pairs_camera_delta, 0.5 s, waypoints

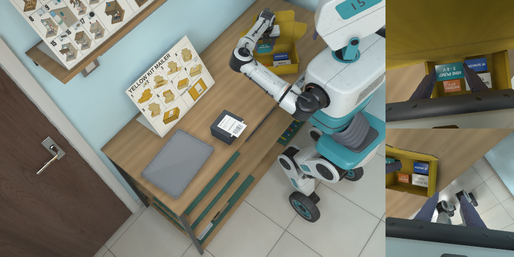R 621 -440 1638, -2 54 84, 100 2 1, 59. L 371 -421 1779, 15 29 95, 99 -8 -13, 68. Base. Camera 1400, -15 -54 -83

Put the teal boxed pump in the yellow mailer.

R: position x=-1 y=+0 z=+0 | L: position x=+10 y=+35 z=+56 rotation rx=+0.1 ry=-0.1 rz=-0.1 grip=-2 | base forward=+1 left=+0 turn_left=+0.0
